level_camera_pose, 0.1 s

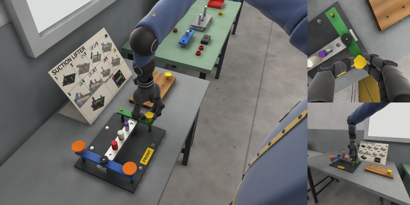R -19 737 662, 5 100 2, 86 -5 51, 15, tips 0 -20 176, 15 18 178, -15 17 178. Base. Camera 856, 0 71 71, 100 0 0
R495684416505600502586495551015t500500500i500500500m500500500 B500500500

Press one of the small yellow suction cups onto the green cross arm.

R495687415505600502586495551000t500523489i500481492m500482492
